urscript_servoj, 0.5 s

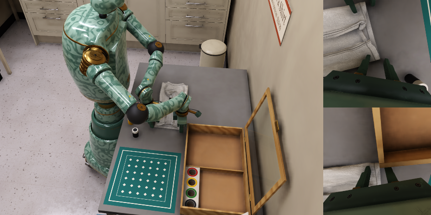R joints 73 42 -95 92 96 -82 -108, 470 -222 18, 0 4 -100, 9 -100 -4, 38. L joints 67 -22 -105 73 74 -89 100, 324 -211 22, 25 -14 -96, -51 -86 -1, 39. Torso joints 352. Base. Camera 498 -1273 1261, -9 69 -72, 99 11 -1
servoj([1.2733, 0.7387, -1.6516, 1.6090, 1.6697, -1.4271, -1.8914]) # right
rq_move(167) # right
servoj([1.1656, -0.3836, -1.8403, 1.2696, 1.2950, -1.5449, 1.7483]) # left
rq_move(165) # left
set_torso([0.352])
set_base([0.000, 0.000, 0.0000])

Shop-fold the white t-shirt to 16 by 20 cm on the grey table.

servoj([1.2653, 0.7333, -1.6507, 1.5955, 1.6639, -1.4188, -1.9008]) # right
servoj([1.1599, -0.3851, -1.8428, 1.2581, 1.2888, -1.5350, 1.7389]) # left
